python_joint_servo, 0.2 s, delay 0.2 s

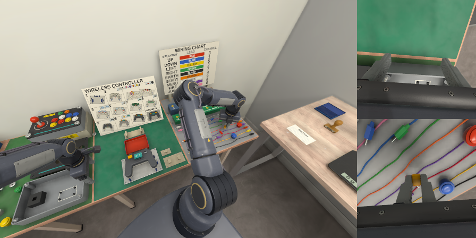R joints 14 61 -86 89 -115 -67 126, 289 -607 853, 0 0 -100, -75 -66 0, 15. L joints -5 40 6 100 -32 48 -71, 473 143 882, 0 0 -100, -97 25 0, 90. Torso joints 515. Base. Camera 36 -48 1526, 53 -40 -75, -60 -80 0
right.servo_j([0.241, 1.058, -1.502, 1.555, -2.008, -1.176, 2.205])
right.gripper.move(0.015)
left.servo_j([-0.089, 0.701, 0.099, 1.753, -0.562, 0.831, -1.248])
left.gripper.move(0.090)
torso.move(0.515)
base.move(0.000, 0.000, 0.000)

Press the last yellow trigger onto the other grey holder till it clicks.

right.servo_j([-0.001, 1.011, -1.534, 1.752, -2.062, -1.098, 1.962])
right.gripper.move(0.007)
